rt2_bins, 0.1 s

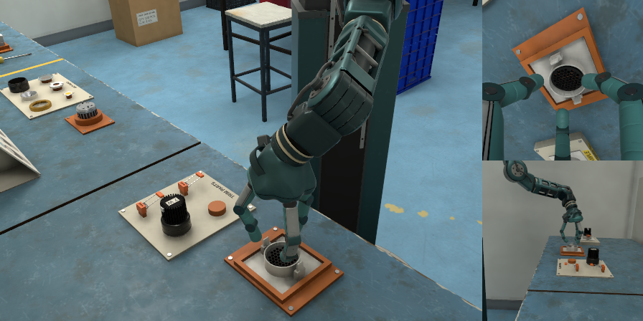R 361 -212 67, 6 -5 -100, 34 94 -3, 54, tips 0 -35 153, 31 18 153, -30 18 153. Base. Camera 889 -272 555, -84 1 -54, 5 100 -5

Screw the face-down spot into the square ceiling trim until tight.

0 121 116 132 106 113 139 156 128 128 128 128 128 128 128 128 128 128 128 128
